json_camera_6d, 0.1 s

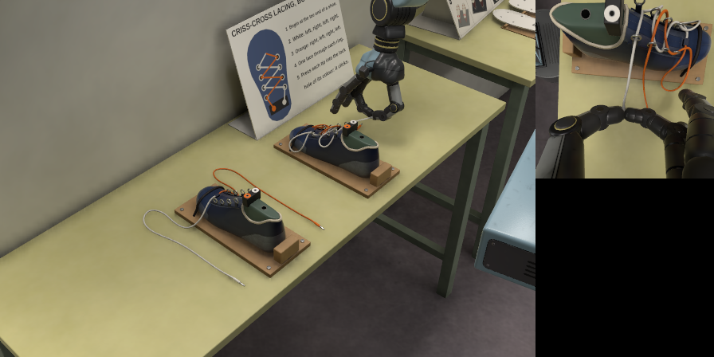R 267 -158 1774, -11 88 45, -76 -37 54, 0, tips 0 -13 159, 30 96 175, 0 8 160, -30 103 173. Base. Camera 1087, -2 -77 -63
{"arm": {"position": [0.267, -0.158, 1.774], "rotation": [-0.645, 0.285, -0.709, -0.756, -0.369, 0.540], "gripper": 0.000, "thumb": [0.000, -0.013, 0.159], "index": [0.030, 0.096, 0.175], "middle": [0.000, 0.008, 0.160], "ring": [-0.030, 0.103, 0.173]}, "base": [0.000, 0.000, 0.000]}

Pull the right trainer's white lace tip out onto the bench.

{"arm": {"position": [0.294, -0.164, 1.803], "rotation": [-0.664, 0.353, -0.659, -0.740, -0.437, 0.511], "gripper": 0.000, "thumb": [0.000, 0.005, 0.146], "index": [0.030, 0.094, 0.176], "middle": [0.000, -0.018, 0.141], "ring": [-0.030, 0.100, 0.174]}, "base": [0.000, 0.000, 0.000]}
